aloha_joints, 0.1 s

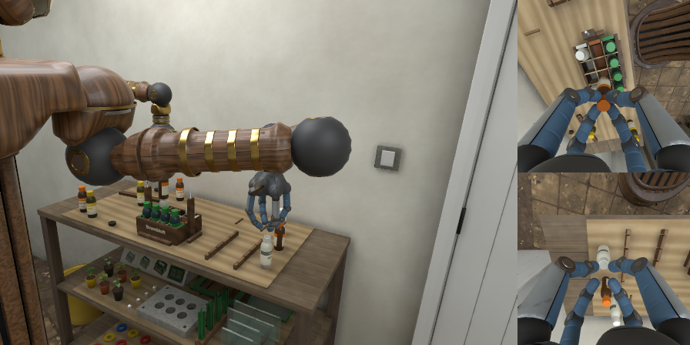R joints 80 99 -96 123 94 -80 -3, 530 -431 1012, 0 0 -100, 70 71 0, 31, tips 0 -25 179, 25 0 179, 0 25 179, -26 0 179. L joints 31 102 -87 117 -79 87 -64, 554 25 1099, 0 1 -100, -86 -50 0, 19, tips 0 19 178, 19 0 179, 0 -20 178, -19 0 179. Torso joints 325. Base. Camera -371 -839 1497, 85 42 -30, 46 -89 5
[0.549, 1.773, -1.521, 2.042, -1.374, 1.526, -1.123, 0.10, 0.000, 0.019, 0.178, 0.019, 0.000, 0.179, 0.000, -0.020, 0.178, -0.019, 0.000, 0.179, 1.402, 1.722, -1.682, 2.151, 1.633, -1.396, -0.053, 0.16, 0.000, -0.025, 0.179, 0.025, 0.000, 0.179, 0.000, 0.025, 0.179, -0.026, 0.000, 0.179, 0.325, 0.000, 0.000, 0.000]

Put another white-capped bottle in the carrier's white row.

[0.552, 1.768, -1.524, 2.044, -1.380, 1.522, -1.123, 0.02, 0.000, 0.008, 0.172, -0.002, 0.000, 0.166, 0.000, -0.001, 0.168, 0.002, -0.001, 0.167, 1.400, 1.714, -1.691, 2.150, 1.622, -1.392, -0.052, 0.17, 0.000, -0.027, 0.179, 0.026, 0.000, 0.179, 0.000, 0.026, 0.179, -0.027, 0.000, 0.179, 0.325, 0.000, 0.000, 0.000]
